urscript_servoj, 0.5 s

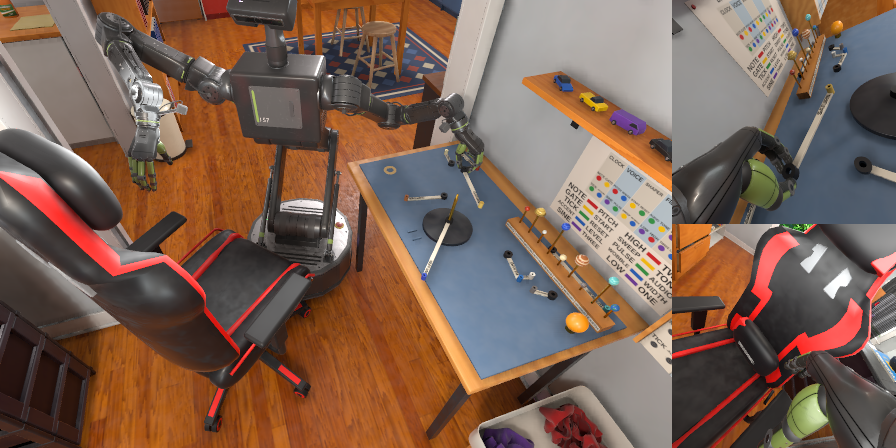R joints -1 120 8 136 83 -50 61, 379 -289 910, 0 0 -100, 100 0 0, 96, tips 15 -12 123, 21 106 124, 4 106 125, -13 107 122, -28 104 102. L joints -46 26 90 118 51 -87 19, 69 652 784, 7 -2 -100, -40 -91 -1, 15, tips 15 -32 124, 24 -64 125, 6 -59 125, -10 -40 58, -21 -40 52. Torso joints 258. Base. Camera 1136 338 1604, -67 -9 -74, -13 99 -1
servoj([-0.0147, 2.1028, 0.1468, 2.3741, 1.4573, -0.8737, 1.0660]) # right
rq_move(0) # right
set_thumb([0.015, -0.012, 0.123]) # right
set_index([0.021, 0.106, 0.124]) # right
set_middle([0.004, 0.106, 0.125]) # right
set_ring([-0.013, 0.107, 0.122]) # right
set_little([-0.028, 0.104, 0.102]) # right
servoj([-0.8037, 0.4470, 1.5636, 2.0536, 0.8823, -1.5145, 0.3307]) # left
rq_move(216) # left
set_thumb([0.015, -0.032, 0.124]) # left
set_index([0.024, -0.064, 0.125]) # left
set_middle([0.006, -0.059, 0.125]) # left
set_ring([-0.010, -0.040, 0.058]) # left
set_little([-0.021, -0.040, 0.052]) # left
set_torso([0.258])
set_base([0.000, 0.000, 0.0000])

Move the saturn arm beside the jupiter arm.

servoj([-0.8512, 0.4228, 1.6245, 2.0274, 1.1673, -1.4930, -0.0276]) # left
rq_move(255) # left
set_thumb([0.016, -0.048, 0.119]) # left
set_index([0.022, -0.055, 0.122]) # left
set_middle([0.006, -0.051, 0.122]) # left
set_ring([-0.010, -0.042, 0.056]) # left
set_little([-0.021, -0.041, 0.051]) # left
set_base([0.000, 0.000, -0.0002])
